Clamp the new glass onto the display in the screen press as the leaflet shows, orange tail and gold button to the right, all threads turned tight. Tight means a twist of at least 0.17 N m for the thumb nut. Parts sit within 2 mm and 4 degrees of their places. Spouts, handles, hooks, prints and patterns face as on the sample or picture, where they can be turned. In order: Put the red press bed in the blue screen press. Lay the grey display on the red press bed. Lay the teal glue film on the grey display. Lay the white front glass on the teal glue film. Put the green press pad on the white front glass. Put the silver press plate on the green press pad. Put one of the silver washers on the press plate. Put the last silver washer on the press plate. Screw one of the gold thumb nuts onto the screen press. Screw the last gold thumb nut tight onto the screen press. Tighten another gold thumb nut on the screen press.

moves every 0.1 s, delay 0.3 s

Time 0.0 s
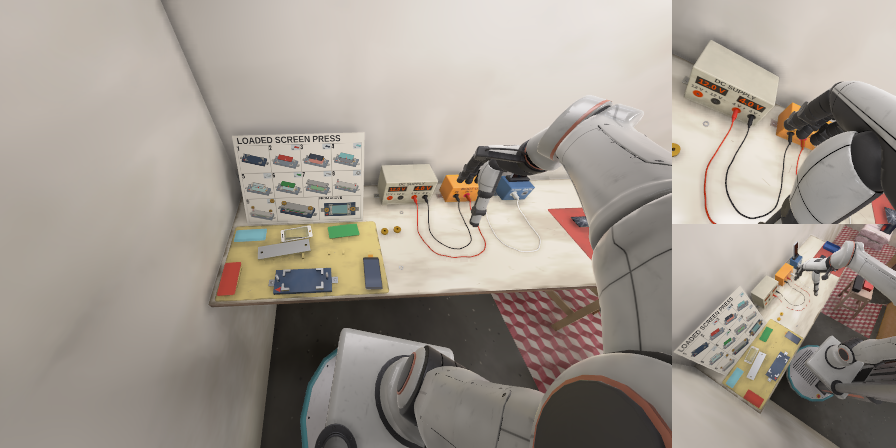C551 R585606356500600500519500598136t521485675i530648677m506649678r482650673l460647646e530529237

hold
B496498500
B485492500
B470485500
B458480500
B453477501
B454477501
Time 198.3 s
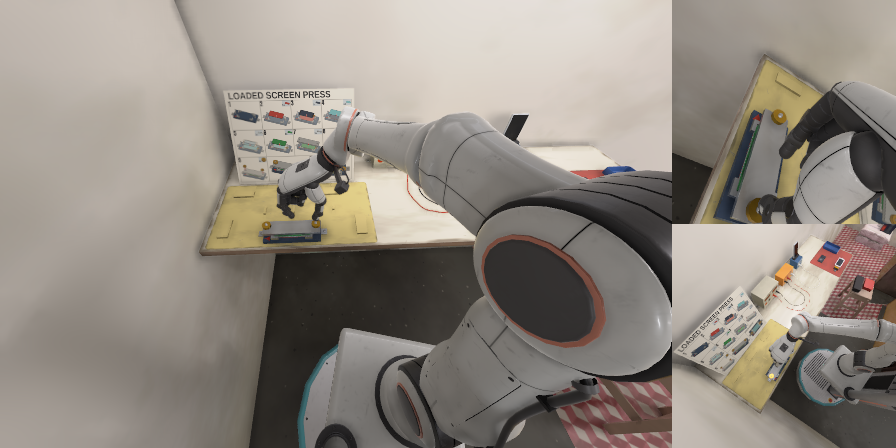C551 R471624357499600501400499508030t521530676i521603678m509561605r486557593l470555585e534529265

R507500500499483499500
R507500499499482499500
R507501500499482499500
R507501500499482499500
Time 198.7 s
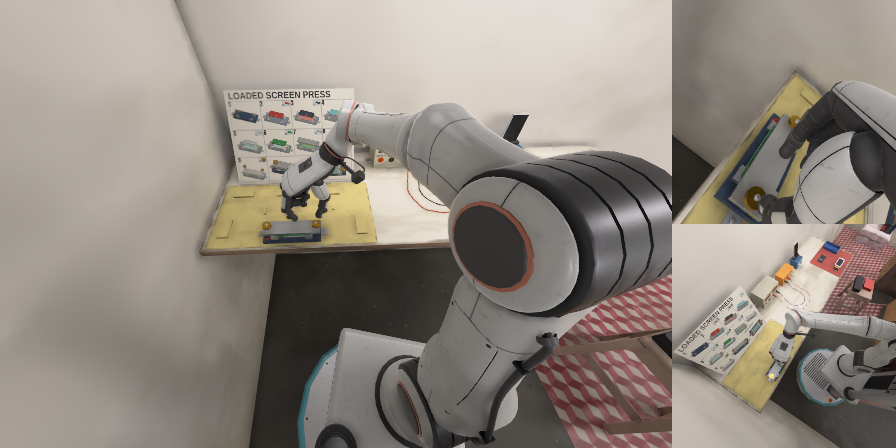C551 R473624357499600501401499483030t521530676i521603678m509561605r486557593l470555585e532531272

R507501500499483499500
R506500499500484499500
R506501499500488499500
R508503499499493499500
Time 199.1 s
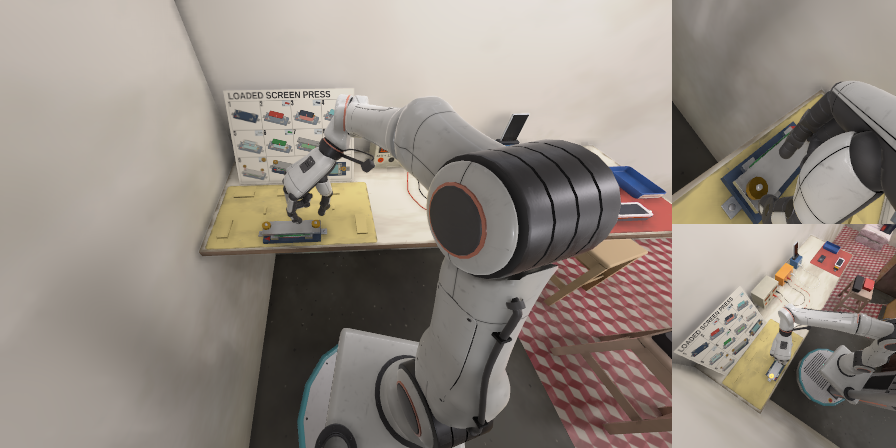C551 R476624357499600501411500454030t521530676i521603678m509561605r486557593l470555585e530533280

R509505500
R506504500
R503501499
hold
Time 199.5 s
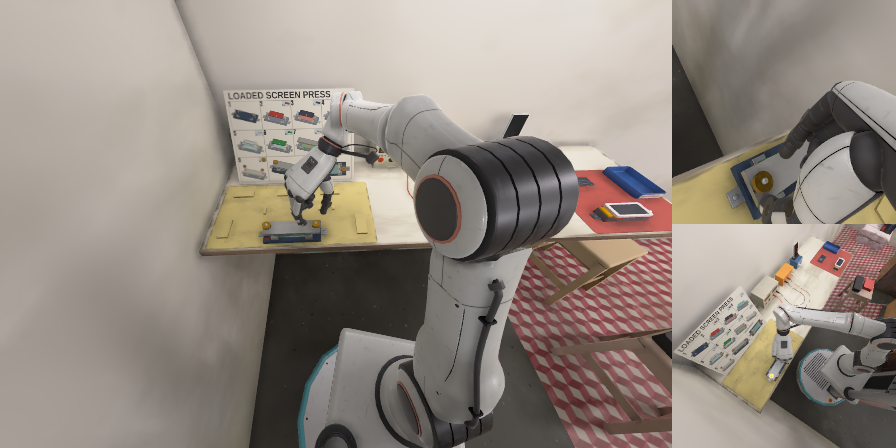C551 R479625357499600500421500439030t521530676i521603678m509561605r486557593l470555585e529535285

hold
R498502498t501502500i500498500
R496506498t501504500i500496500
R498509498i500496500
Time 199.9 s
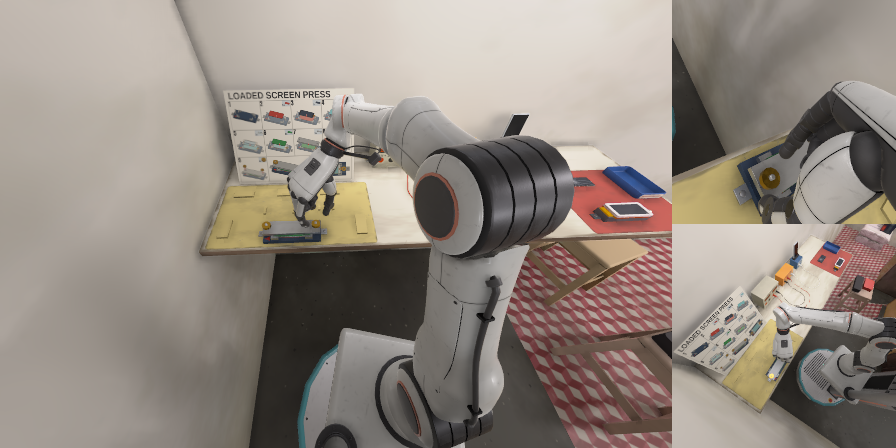C551 R480626357500600500421500439030t521530676i521603678m509561605r486557593l470555585e529535285

R500510498t500503500i500496500
R501509499t500503500i500496500
R500505499i500496500
R501502499t500503500i500496500
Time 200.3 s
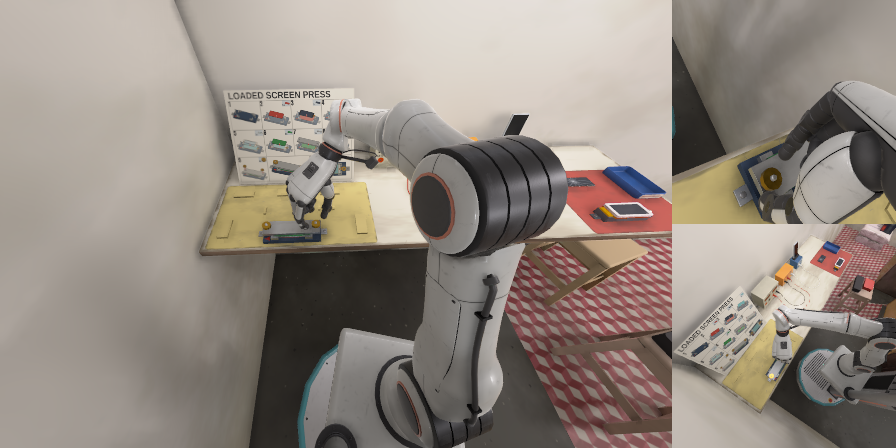C551 R479629357500600500421500439026t521534676i521600678m509561605r486557593l470555585e529536286

R501500499t500503500i500496500
Rt500503500i500495500
Rt500503500i500495500
Rt500503500i500495500
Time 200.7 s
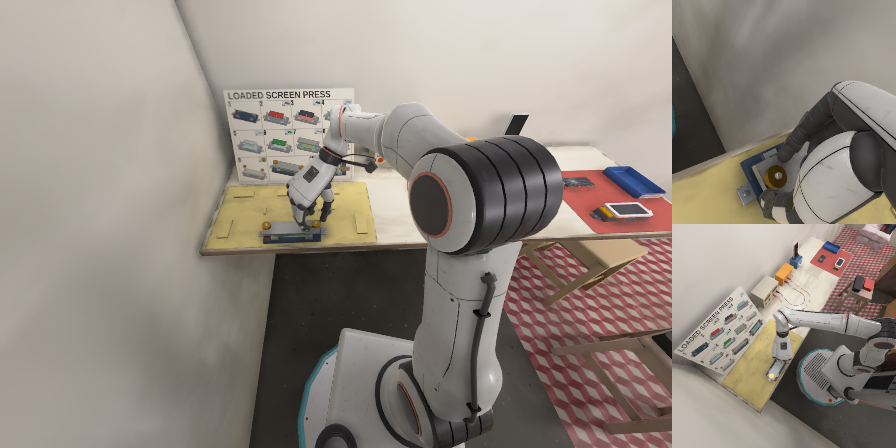C551 R479632357500600500421500439020t522537676i522596678m509561605r486557593l470555585e528536287

Rt500503500i500495500
R501499499501504500500t500503500i500495500
R501499499501510500500t499503500i500495500
R501499499500516500500t500504500i500499500
